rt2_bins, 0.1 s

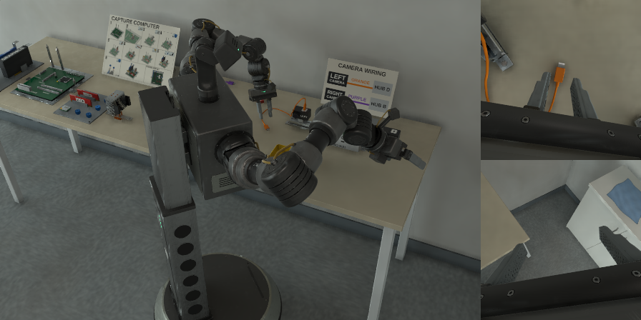R 464 -475 410, 72 -9 -69, 23 -91 35, 110. L 385 358 63, -2 -37 -93, -100 3 1, 32. Base. Camera -317 -1419 1366, 24 74 -63, 94 -34 -4

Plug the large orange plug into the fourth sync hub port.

0 128 128 128 128 128 128 0 128 127 120 128 128 128 182 128 128 128
